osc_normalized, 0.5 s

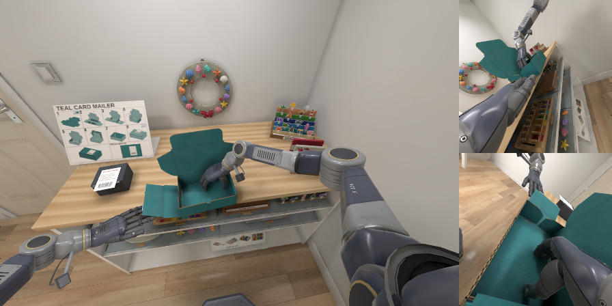R 543 -14 838, 1 3 -100, 4 100 3, 66, tips 14 6 124, 21 87 126, 4 87 126, -13 88 121, -27 90 109. L 403 297 804, 19 -38 -91, -41 81 -42, 27, tips 56 -104 74, 28 -144 97, 5 -148 108, -18 -144 98, -40 -123 85. Base. Camera 113 -10 1430, 74 -12 -67, -15 -99 0

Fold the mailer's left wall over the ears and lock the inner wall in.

[0.000, 0.000, 0.000, 0.000, 0.000, 0.000, -0.43, 0.007, 0.001, -0.005, 0.000, 0.000, 0.000, 0.000, 0.000, 0.000, 0.000, 0.000, 0.000, 0.000, 0.000, 0.000, 0.338, -0.127, 0.318, 0.007, -0.008, -0.299, 0.35, 0.000, 0.000, 0.000, 0.000, 0.000, 0.000, 0.000, -0.014, -0.029, 0.000, 0.000, 0.000, 0.000, 0.000, 0.000, 0.000, 0.000, 0.000]
